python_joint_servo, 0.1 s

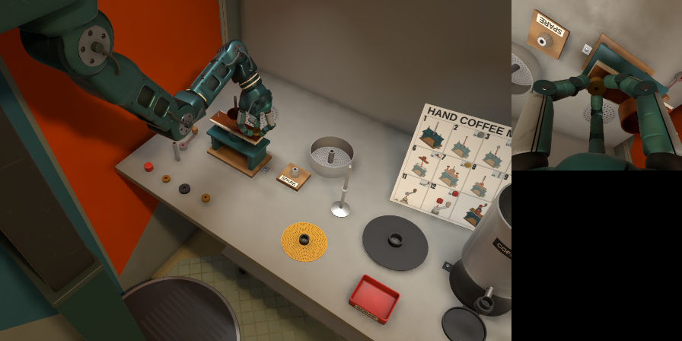R joints -12 24 76 -41 -101 -93, 515 16 909, 0 0 -100, -13 99 0, 22, tips 0 -20 152, 17 10 152, -16 9 152. Torso joints 790. Base. Camera -157 -611 1774, 48 45 -75, 67 -74 -2
arm.servo_j([-0.202, 0.419, 1.334, -0.714, -1.757, -1.631])
arm.gripper.move(0.022)
arm.move_thumb(0.000, -0.020, 0.152)
arm.move_index(0.017, 0.010, 0.152)
arm.move_middle(-0.016, 0.009, 0.152)
torso.move(0.790)
base.move(0.000, 0.000, 0.000)

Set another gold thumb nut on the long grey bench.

arm.servo_j([-0.202, 0.384, 1.399, -0.703, -1.679, -1.769])
arm.gripper.move(0.007)
arm.move_thumb(0.000, -0.013, 0.149)
arm.move_index(0.009, 0.005, 0.148)
arm.move_middle(-0.007, 0.004, 0.147)
